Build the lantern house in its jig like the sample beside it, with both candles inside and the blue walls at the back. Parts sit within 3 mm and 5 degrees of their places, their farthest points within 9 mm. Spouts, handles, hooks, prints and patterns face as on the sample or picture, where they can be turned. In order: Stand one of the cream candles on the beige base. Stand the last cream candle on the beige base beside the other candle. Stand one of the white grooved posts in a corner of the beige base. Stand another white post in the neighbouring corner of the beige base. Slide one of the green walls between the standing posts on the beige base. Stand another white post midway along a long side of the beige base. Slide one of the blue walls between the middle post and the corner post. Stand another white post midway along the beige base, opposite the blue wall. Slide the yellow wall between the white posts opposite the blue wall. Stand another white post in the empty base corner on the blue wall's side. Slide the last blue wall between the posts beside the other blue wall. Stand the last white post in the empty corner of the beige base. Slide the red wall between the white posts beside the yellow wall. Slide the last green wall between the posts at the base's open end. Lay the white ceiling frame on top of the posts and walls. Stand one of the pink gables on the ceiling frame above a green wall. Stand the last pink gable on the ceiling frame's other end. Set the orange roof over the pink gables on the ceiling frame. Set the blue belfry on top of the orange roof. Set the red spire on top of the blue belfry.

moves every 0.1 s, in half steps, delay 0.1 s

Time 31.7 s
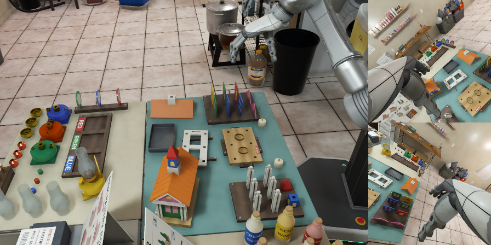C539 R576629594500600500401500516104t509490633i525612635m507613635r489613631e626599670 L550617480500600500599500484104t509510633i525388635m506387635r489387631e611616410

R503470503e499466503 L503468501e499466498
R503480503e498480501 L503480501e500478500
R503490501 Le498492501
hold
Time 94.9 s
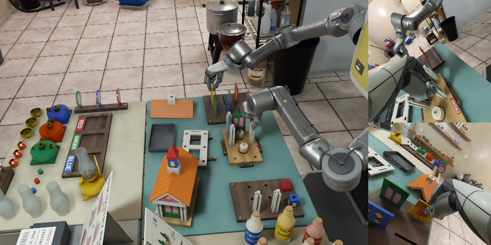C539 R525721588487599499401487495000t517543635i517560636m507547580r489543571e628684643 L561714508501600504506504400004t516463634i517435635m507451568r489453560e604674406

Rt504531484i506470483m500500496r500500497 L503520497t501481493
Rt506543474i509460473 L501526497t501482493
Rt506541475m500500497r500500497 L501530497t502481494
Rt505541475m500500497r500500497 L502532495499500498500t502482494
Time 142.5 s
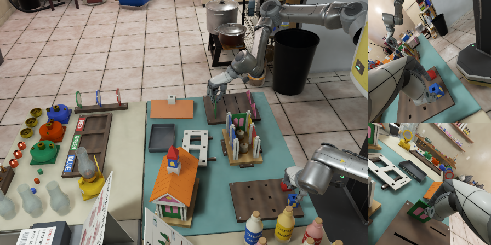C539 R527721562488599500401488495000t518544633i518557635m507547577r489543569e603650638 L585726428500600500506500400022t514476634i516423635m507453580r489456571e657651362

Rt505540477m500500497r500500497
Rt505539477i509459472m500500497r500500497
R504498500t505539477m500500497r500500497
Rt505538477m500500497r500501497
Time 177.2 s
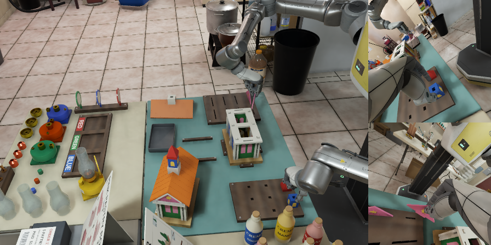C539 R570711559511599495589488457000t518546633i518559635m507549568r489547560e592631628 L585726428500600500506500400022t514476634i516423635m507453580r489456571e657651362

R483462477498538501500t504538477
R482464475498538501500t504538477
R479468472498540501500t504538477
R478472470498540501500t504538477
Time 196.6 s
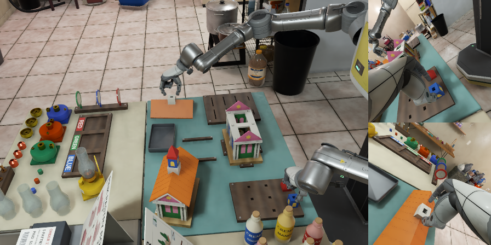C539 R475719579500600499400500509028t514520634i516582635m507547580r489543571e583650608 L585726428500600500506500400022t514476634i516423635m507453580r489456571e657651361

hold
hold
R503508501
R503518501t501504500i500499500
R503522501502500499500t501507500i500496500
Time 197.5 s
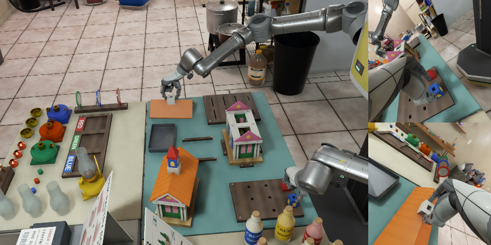C539 R475725579500600500400500509020t515527634i516578635m507547580r489543571e583653606 L585726428500600500506500400022t514476634i516423635m507453580r489456571e657651362

Rt502525493i503477494m500500497r500501498
Rt505541483i506464485r500500497
R503498501t505544480i506459481m500500496r500500497
R503496501t505544480i508458481m500500497r500500497
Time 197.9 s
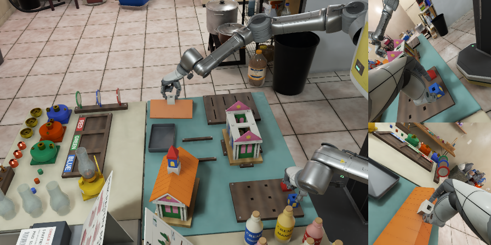C539 R475725579500600500400500509016t515529634i515576635m507547577r489544568e583654606 L585726428500600500506500400022t514476634i516423635m507453580r489456571e657651361

R503486501500498500500t505543480m500500497r500500497
R504472500500492500500t505543480i506457480m500500497r500500497
R511450495500482500500t505542480m500500497r500501497
R519430488500474500500t505542480m500500497r500501497
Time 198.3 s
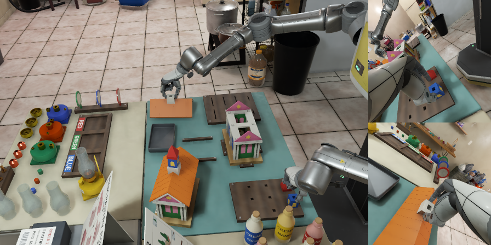C539 R475720578500600500400500503016t515530634i518577635m507547573r489544564e583650609 L585726428500600500506500400022t514476634i516423635m507453580r489456571e657651361

R529418476500468500500t505542480m500500497r500501497e506448534
R540418467497464499500t505542480m500500497r500501497e506446534
R550422459497462499500t505542481m500501497e511450535
R555430452499462498500t505542481r500501499
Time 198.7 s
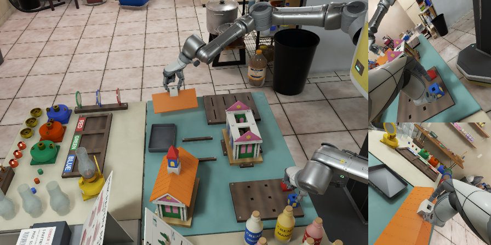C539 R482704572500600500402500478016t515530634i518577635m507548569r489545561e586639618 L585726428500600500506500400022t514476634i516423635m507453580r489456571e657651362

R562440447499462498500t505542481r500501499
R565444443499462498500t505542480
R568448442499462498500t505542480
R569454439499462498500t505542480
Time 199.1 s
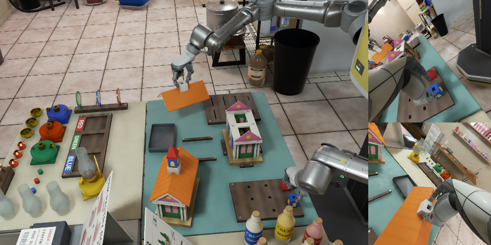C539 R493693561499600501410500455016t515530634i518577635m507548568r489546560e589632624 L585726428500600500506500400022t514476634i516423635m507453580r489456571e657651362

R569460439497462499500t505542480
R570460436497462499500t505542481e504476505
R572464436499462498500t505542481e498476496
R573466437499462498500t505542480e498476495
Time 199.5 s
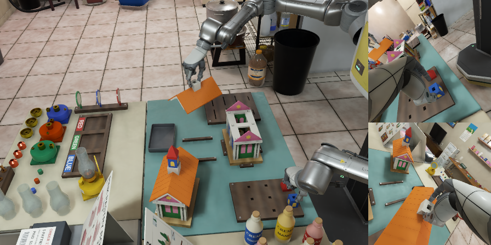C539 R507685548499600500426499433016t515530634i518577635m507548568r489546560e591627626 L585726428500600500506500400022t514476634i516423635m507453580r489456571e657652361

R573468437499460498500t505542480e497482493
R573470437499462498500t505542481
R574474435499462498500t505542481
R573474433499462498500t506542481
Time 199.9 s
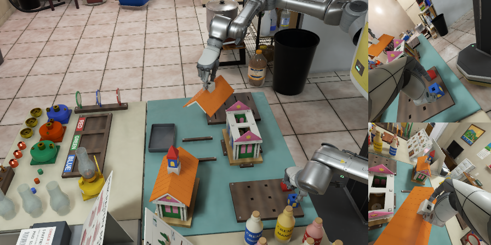C539 R522679535499600500447500415016t515530634i518577635m507548568r489546560e590624625 L585726428500600500506500400022t514476634i516423635m507453580r489456571e657652361

R575480432499462498500t506542480
R575484432499462498500t506542481
R576492434499462498500t506542481
R575502437499462498500t506542481e481502467
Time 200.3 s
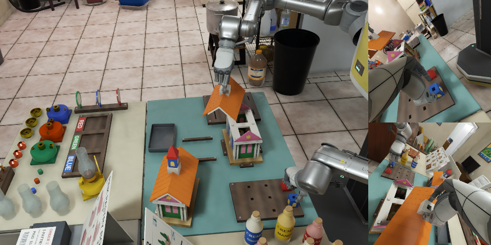C539 R539676519499600500475500403016t515530634i518577635m507548568r489546560e587623620 L585726428500600500506500400022t514476634i516423635m507453580r489456571e657652361

R567518442499464498500t506542481
R553532453499468498500t506542481
R537544469499472498500t506542481
R521550484500476500500t506542481i506456480
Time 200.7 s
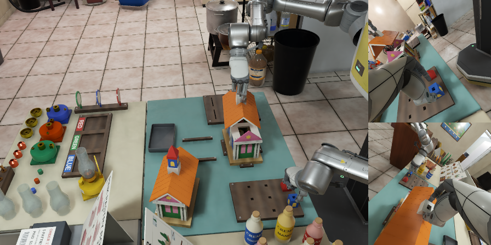C539 R550682508500600500499500400016t515530634i518577635m507548568r489546560e583627613 L585726427500600500506500400022t514476634i516423635m507453580r489456571e657652361

R511540495498486501500t506542481
R505528502t506542481
R503512503t506542480
Rt506542480
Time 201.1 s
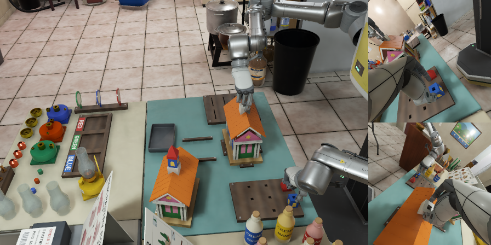C539 R551689507500600500506500400016t515530634i516577635m507548568r489546560e583632612 L585726428500600500506500400022t514476634i516423635m507453580r489456571e657652361

Rt506542480
Rt505542480
Rt505542480
Rt505542480
R502498504t505542481
Rt505542481
Rt505542481
R503498503t505542480
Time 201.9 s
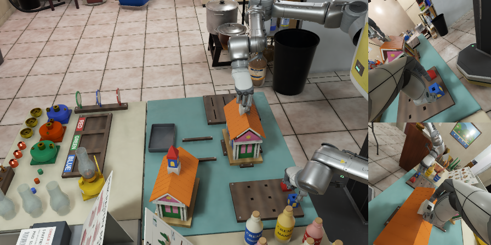C539 R551689507500600500505500400016t515530634i515577635m507548568r489546560e583632613 L585726428500600500506500400022t514476634i516423635m507453580r489456571e657652361

Rt505542481
Rt505542481
R502498504t505542481 L501504502
R501500506500498500500t505542481 L501516502
R501502506500496500500t504542481 L503526501500502500500t501495500i500503500
R501502506t504542481 L503528501t501494500i500505500
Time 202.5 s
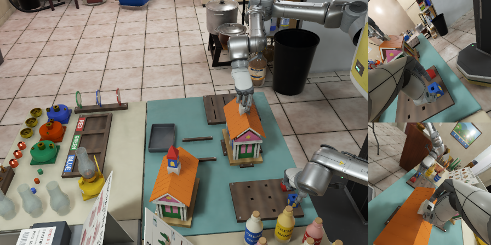C539 R551690508500600500507500400016t515530634i515577635m507548568r489546560e583632613 L585729428500600500505500400021t514475634i516423635m507453580r489456571e656654362

R502504505500498500500t504542481 L503520501t501494500
R502504504t504542481 Lt501495500i500505500
R503508503t504542481 L501500502t500500499i500505500
R503510501t504542481 Lt500499500i500501500
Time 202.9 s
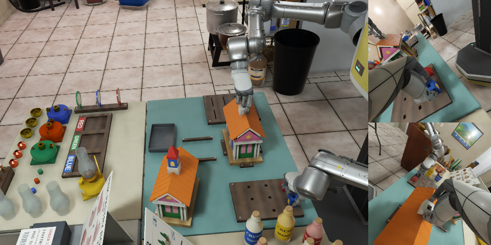C539 R551691508500600500508500400016t515530634i515577635m507548568r489546560e583633613 L585732427500600500505500400015t515471635i517428636m507453580r489456571e656656362

R501514502t504542481 Lt501493498i501505498m500500499
R502518504t504542481i508456480 Lt501486497i501509497m500500497r500500497
R503518503t504542481 Lt502483495i502513496m500500496
R503516503t504542481 Lt501485496r500500497
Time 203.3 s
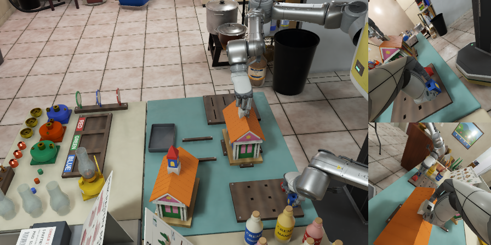C539 R551695508500600500508500400016t515530634i517577635m507548568r489546560e583636613 L585732427500600500505500400013t515470634i517429635m507453577r489456569e656656362

R502510504t504542481 Lt501485496m500500497r500500497
R503506503t503541481 Lt501486497m500500497r500500497
Rt503541481 Lt501486496m500500497r500500497
Rt503541481 Lt501486496m500500497r500499497
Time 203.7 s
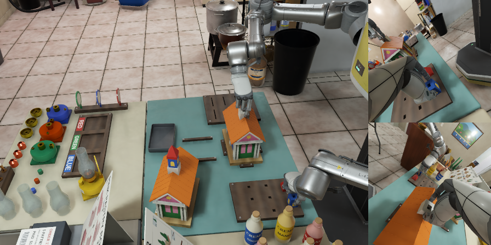C539 R551696508500600500507500400016t515530634i516577635m507548568r489546560e583636613 L585732427500600500505500400013t515470634i517429635m507453574r489456565e656656362

Rt503541481 Lt501486496m500500497r500499497
Rt501522493i503476493 L502492504t501484496i501515496m500500497r500499497
R503502503t500499500i500499500 L501480502t501483495i501516495m500500497r500499498
R503500503i500501500 L499462507t502483495m500499497r500499498
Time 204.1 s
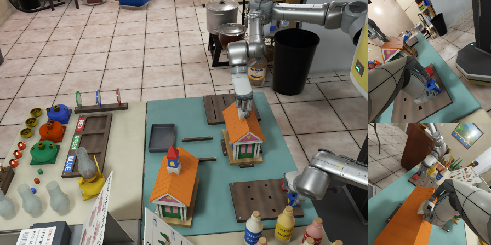C539 R551696508500600500507500400018t515529634i516577635m507548568r489546560e583636613 L585731427500600500505500400012t515469634i516429635m507453570r489455561e656655362

L495444519t501483495r500499499
Rt500501500i501500500 L487432541t502483495m500499499
R503498501t500500499i500501500 L476424561t502483495
R502498499t499496500i500504500m500500501r500500501 L470426576t502483495
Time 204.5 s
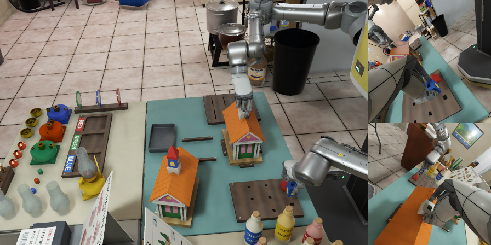C539 R551696508500600500508500400020t515528634i516580635m507548568r489546560e583636613 L582718435500600500505500400013t515469634i516429635m507452568r489454560e652652363

R502496499t498488500i500509500m500499506r500498505 L467432584t501483495e432504523
R502490499r500497507 L464438588500498500500t501483495
R503480501t499493500i500503500m500500507r500497507 L463440590t501483495
R502472505t500499500i500499500m500500506r500499506 L464444592t501483495
